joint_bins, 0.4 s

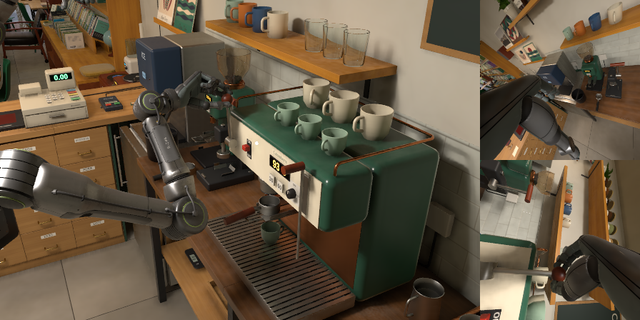R joints 38 43 125 -15 -90 -27, 666 -544 516, 33 -92 -22, 90 23 37, 25, tips 18 34 148, 28 77 149, 7 76 148, -12 49 69, -25 48 62. L joints 120 8 38 14 -117 26, 711 -30 775, 0 0 -100, -100 0 0, 114, tips 18 13 147, 25 -124 148, 5 -124 149, -15 -125 145, -33 -123 122. Torso joints 877. Camera -573 -1006 978, 84 29 -45, 32 -95 -1

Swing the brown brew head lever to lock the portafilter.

113 113 139 97 153 122 23 128 127 128 128 129 128 128 129 129 128 128 127 128 129 127 128 128 129 128 128 128 255 128 128 128 128 128 128 128 128 128 128 128 128 128 128 128 128
